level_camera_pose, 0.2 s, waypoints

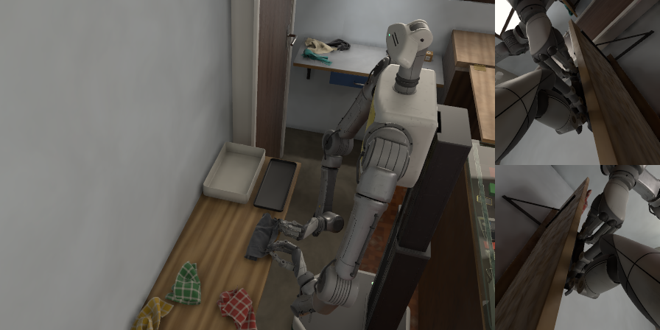R 147 1346 1176, -94 -21 27, -23 -16 -96, 0, tips 17 43 133, 26 58 136, 6 58 135, -11 60 131. L 107 1345 1045, -93 -21 29, -33 17 -93, 0, tips 17 -43 133, 25 -59 135, 7 -59 135, -12 -60 132. Base. Camera 1371, 1 66 75, 100 -1 0
R537837544406479527477484404000t500500500i500500500m500500500r500500500 L527836511407479529467517407000t500500500i500500500m500500500r500500500 B500500500

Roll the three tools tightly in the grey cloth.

R537836545406479526477484404028t497484501i499516500m500515501r500512500 L527836510407479529467517407028t497515501i500487500m500486500r501489499
